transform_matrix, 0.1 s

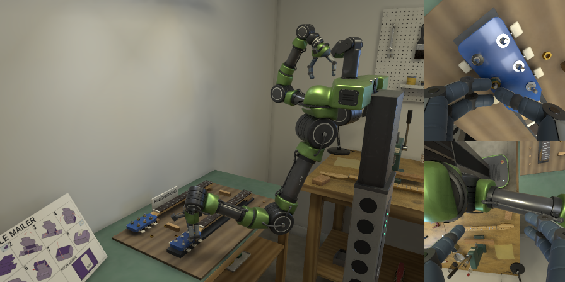R 222 -273 1547, -17 4 -98, 99 0 -17, 90, tips 0 -54 146, 12 53 147, -12 53 147. L 472 484 917, 6 -6 -100, 77 -63 8, 1, tips 0 9 129, 12 -12 131, -12 -7 130. Base. Camera -280 1441 1672, 54 -79 -27, -82 -57 1
right matrix: 0.004 0.985 -0.172 0.222 0.999 0.003 0.042 -0.273 0.042 -0.172 -0.984 1.547; gripper: 0.090; thumb: 0.000 -0.054 0.146; index: 0.012 0.053 0.147; middle: -0.012 0.053 0.147
left matrix: 0.636 0.769 0.059 0.472 0.772 -0.634 -0.055 0.484 -0.005 0.080 -0.997 0.917; gripper: 0.001; thumb: 0.000 0.009 0.129; index: 0.012 -0.012 0.131; middle: -0.012 -0.007 0.130
base: 0.000 0.000 0.000

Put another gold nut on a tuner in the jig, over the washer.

right matrix: 0.004 0.985 -0.172 0.222 0.999 0.003 0.044 -0.273 0.044 -0.172 -0.984 1.547
left matrix: 0.636 0.770 0.059 0.472 0.772 -0.634 -0.055 0.484 -0.005 0.080 -0.997 0.917; gripper: 0.005; thumb: 0.000 0.011 0.129; index: 0.012 -0.014 0.131; middle: -0.012 -0.009 0.130
